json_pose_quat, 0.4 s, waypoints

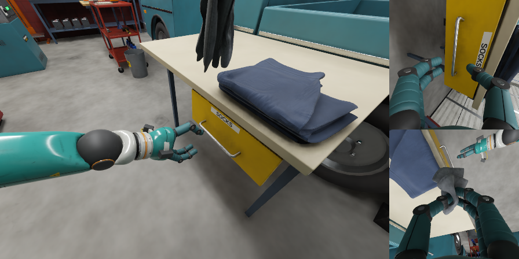R 486 -118 1100, 15 0 -99, -3 100 0, 0, tips 0 -8 145, 12 8 147, -12 7 147. L 445 -69 719, 33 -81 -49, 22 -44 87, 46, tips 0 32 145, 12 -31 147, -12 -31 147. Base. Head -11 46. Camera 187 -16 1039, 68 -14 -72, -20 -98 0
{"right": {"position": [0.486, -0.118, 1.100], "rotation": [0.073, -0.017, 0.997, 0.000], "gripper": 0.000, "thumb": [0.000, -0.008, 0.145], "index": [0.012, 0.008, 0.147], "middle": [-0.012, 0.007, 0.147]}, "left": {"position": [0.445, -0.069, 0.719], "rotation": [0.498, 0.843, 0.181, 0.088], "gripper": 0.046, "thumb": [0.000, 0.032, 0.145], "index": [0.012, -0.031, 0.147], "middle": [-0.012, -0.031, 0.147]}, "base": [0.000, 0.000, 0.000], "head": [-0.200, 0.798]}

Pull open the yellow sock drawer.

{"right": {"thumb": [0.000, 0.022, 0.126], "index": [0.012, -0.017, 0.133], "middle": [-0.012, -0.017, 0.133]}, "left": {"position": [0.446, -0.095, 0.701], "rotation": [0.534, 0.824, 0.159, 0.103], "thumb": [0.000, 0.032, 0.146], "middle": [-0.012, -0.032, 0.147]}}
